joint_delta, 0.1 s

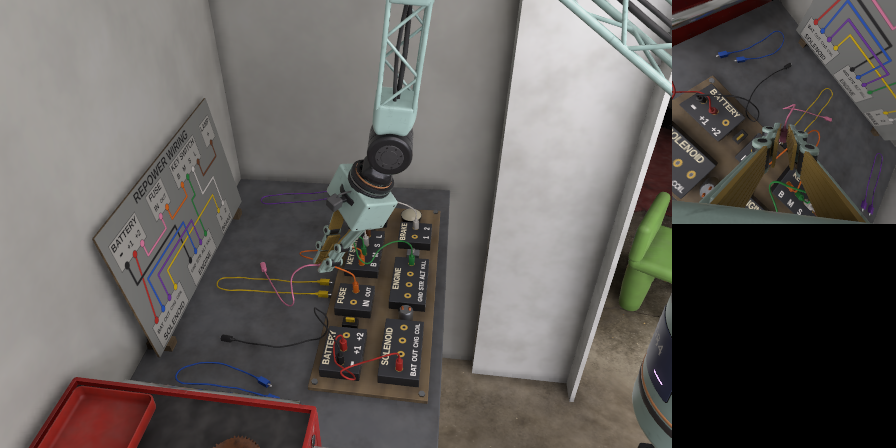R joints 20 51 122 -23 -19 -36, 772 -218 168, 43 -2 -90, 57 -77 29, 13. Torso joints 332. Base. Camera 528 738 1027, 17 -77 -61, -98 -18 -6

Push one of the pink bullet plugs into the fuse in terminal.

R556519569417325562487 B500500500
